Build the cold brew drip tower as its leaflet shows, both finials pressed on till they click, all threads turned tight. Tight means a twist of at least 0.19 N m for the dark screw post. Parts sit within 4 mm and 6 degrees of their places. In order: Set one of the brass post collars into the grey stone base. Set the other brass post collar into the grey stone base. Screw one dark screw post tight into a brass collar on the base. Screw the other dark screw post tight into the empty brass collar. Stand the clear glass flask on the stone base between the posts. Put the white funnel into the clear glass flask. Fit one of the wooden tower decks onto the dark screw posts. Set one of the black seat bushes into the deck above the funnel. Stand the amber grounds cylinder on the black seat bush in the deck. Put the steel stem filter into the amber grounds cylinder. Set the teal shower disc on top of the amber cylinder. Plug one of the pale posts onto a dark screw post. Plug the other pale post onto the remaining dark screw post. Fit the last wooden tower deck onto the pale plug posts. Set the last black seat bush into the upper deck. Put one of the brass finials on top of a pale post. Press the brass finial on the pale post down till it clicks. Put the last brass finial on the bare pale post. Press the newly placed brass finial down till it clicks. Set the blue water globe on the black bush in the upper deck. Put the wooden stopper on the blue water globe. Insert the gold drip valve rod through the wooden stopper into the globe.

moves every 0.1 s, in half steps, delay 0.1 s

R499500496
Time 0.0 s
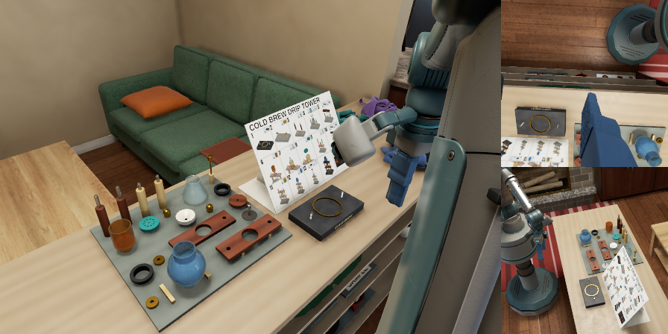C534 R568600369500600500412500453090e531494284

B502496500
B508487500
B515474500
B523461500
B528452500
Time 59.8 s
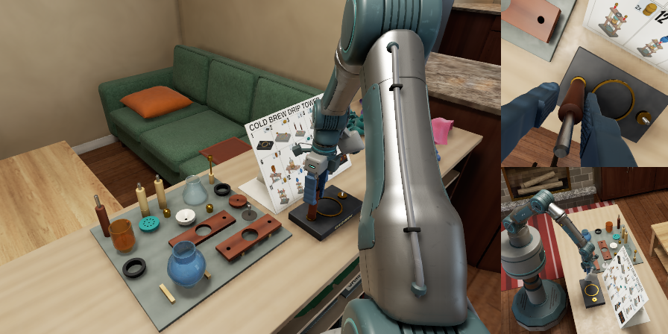C534 R547653437499600499551501586033e544522367

R483496499502378499500
R482498495503378501500
R485498492501380502500
R486496490501380502500
R488496487501380502500
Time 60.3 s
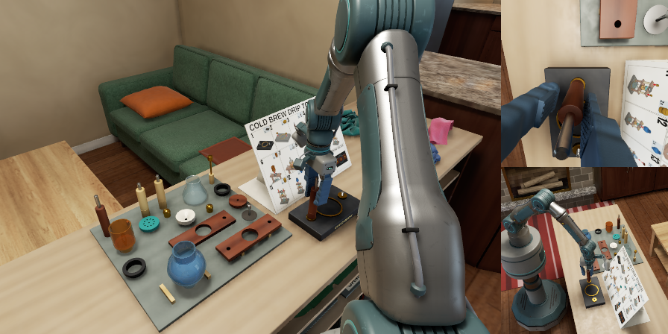C534 R543653437500600499449501586033e542522367

R489496485501380502500
R493498483502378499500
R497498482502378499500
R500496481500380500500
R502496480500380500500
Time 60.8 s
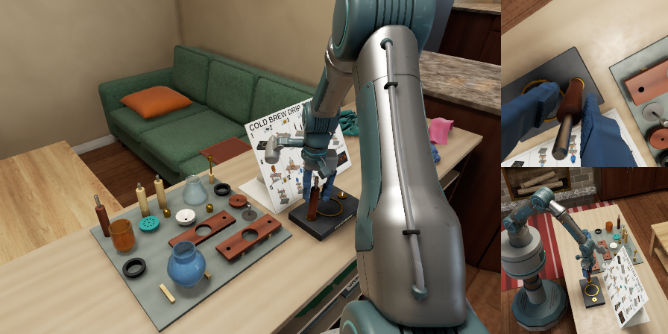C534 R541653433500600500400500496033e541520366

R507498483501380502500
R510498484500378500500
R512498486500378500500
R512496490500378500500
R515496493500380500500
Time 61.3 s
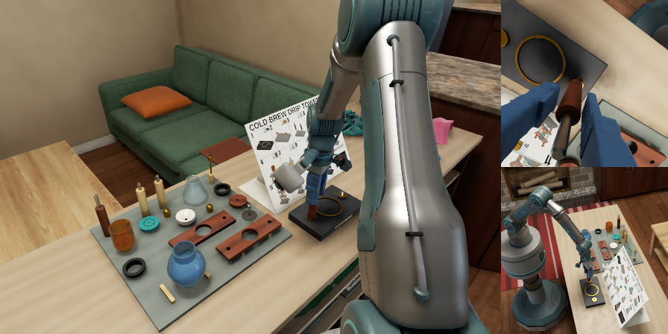C534 R543653430499600500456500410033e542518364

R516496497500380500500
R516498499500380500500
R514498504500378500500
R511498507502378499500
R506498511502386499500
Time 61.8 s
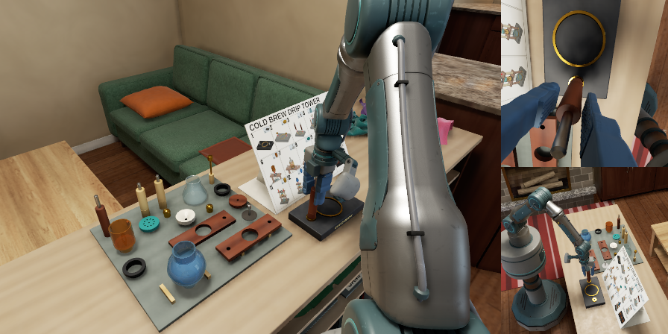C534 R547653430499600499558500418033e544519364

R503498510502398499500
R500498506502424499486
R499496503502462499500
hold
hold
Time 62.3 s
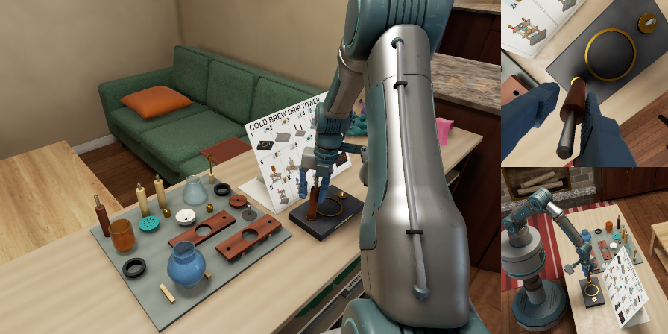C534 R548653432499600500595500470033e544520365

hold
R499496496500500500500
hold
R499496496500500500494
R498496494500520500500
